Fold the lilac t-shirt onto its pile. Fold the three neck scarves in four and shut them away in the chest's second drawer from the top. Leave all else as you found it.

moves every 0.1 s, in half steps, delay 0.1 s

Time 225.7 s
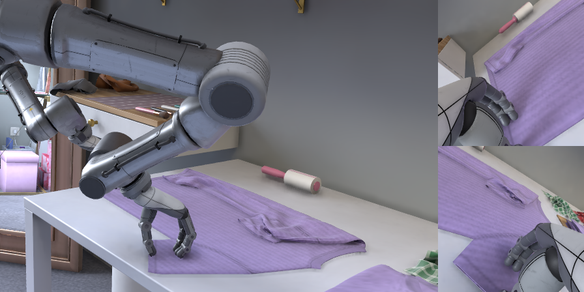C513 R479618529500600501597500526036t514525634i524577635m507578635r489578631e501521465 L428618633501600501420501439037t514476634i525423636m507423635r488423631e336530660

Ri501500501
Rt500502500i501498500m500497500r500497500 L496510498t500498500i500505500m500503500r500502501
R497508497t501505500i500495500m500495500r500495500e502496505 L498510499t501496500i500507500m499505500r500504501
R501508498t501505500i500494500m500495500r500495500e500502500 L498510499i500507500m499505500r500505500
R503508497t501505500i500495500m500495500r500495500e499504497 L498510499t501496500i500507499m500505500r500506500
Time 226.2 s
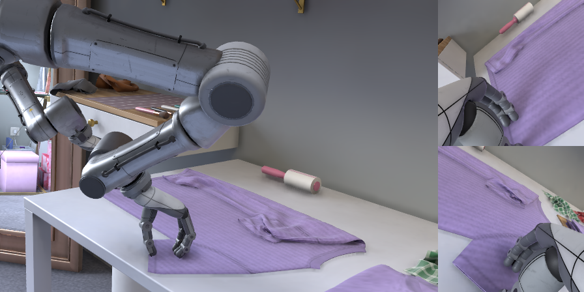C513 R479618529500600500597500526032t515526634i525575635m507575635r489575631e501521464 L429618633501600501420501439032t515474634i525426636m507426635r488424632e336530660

R502508496t501505500i500494500m500495500r500495500e498504504 L500510500t501497500i500507499m500505500r500506500
R502510496t501505500i500494500m500495500r500495500e501498507 L500510500t501497501i500506500m500505500r500505500
R503508497t501505500i500494500m500495500r500495500e501494512 L498508499t501497500i500505500m500505500r500506500
R503508497t501505500i500494500m500495500r500494500 L498508499t501496500i500505500m500505500r500506500
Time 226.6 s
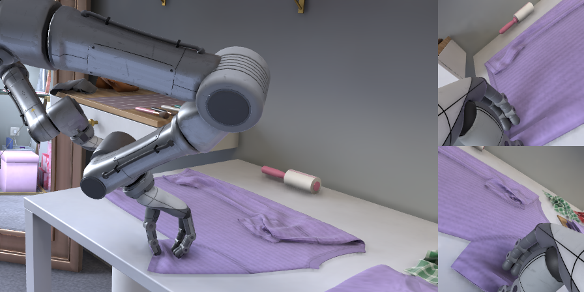C513 R480618530500600500597500526020t515531635i525568636m507569635r489569632e500523461 L430618634501600501420501439021t515470634i525433635m506432635r488432632e336529660

R503510497t501505500i500494500m500495500r500494500 L500510500t501495500i500506500m500505500r500506500
R503510497t501506500i500494500m500495500r500494500 L500510500i500506500m500505500r500506500
R501510498t501506500i500493500m500495500r500494500 L500510500t501495500i500506500m500505500r500506500
R501510498t501506500i500493500m500494500r500494500 L499510502t501495500i500506500m500505500r500506500
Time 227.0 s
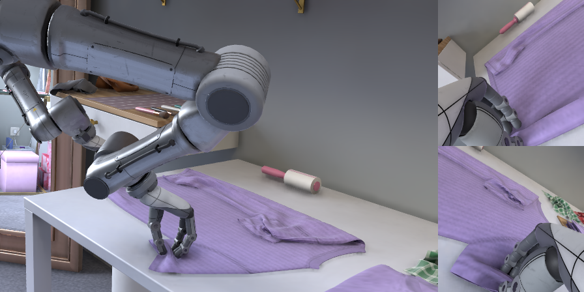C513 R482618530500600500597500526009t516536635i525561636m507563636r489561632e500522461 L431618634501600501420501439010t516465634i525440636m506439635r488439632e337529660

R503510499t501507500i500492499m500494500r500494500 L499510502t501495500i500506499m500505500r500506500
R503510497m500494499r500494500 L500510500t501494500i500505499m500505500r500506500
R502510496t501503499m500493500 L500510500t501497500m500505500
Rt502511497i498496499m499497499 Lt501492498i499503499m500502499
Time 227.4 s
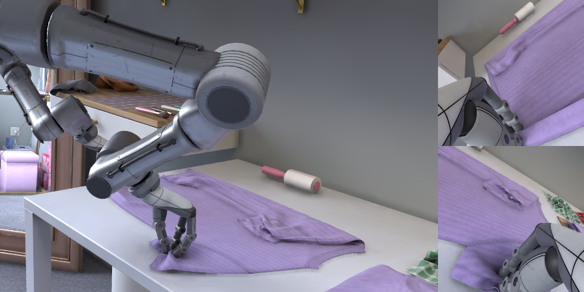C513 R483618530500600500597500526000t516539636i526554636m507556636r489554632e500522461 L432618635501600501420501440002t516463635i526446636m507444636r488447632e338529660

Rt503528490i496487495m499494496 Lt503474491i496512495m499507497
Rt506542480i494480490m499490493 Lt505460481i494520490m499511494
R497510497t507547475i493476488m499487493 Lt506455476i493524487m499513493
Rt507546475 Lt506456476
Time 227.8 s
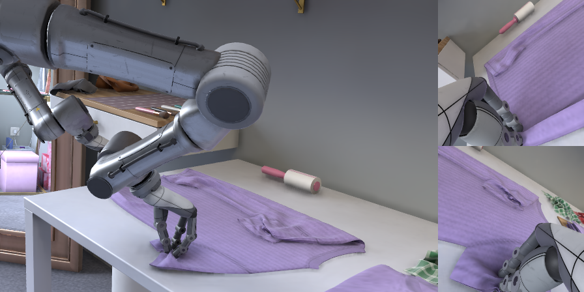C513 R483618530500600500597500526000t517541636i526553636m507556636r489551632e500521460 L432618635500600500420500440000t517461635i525447636m506446635r488449632e338529660

Rt507546475i493476487 Lt506456476
Rt507546475 Lt506456476
R497508497t507546475 L496508500t506457476
R499490497497496503500t506545475 L496502500498500504500t506457476
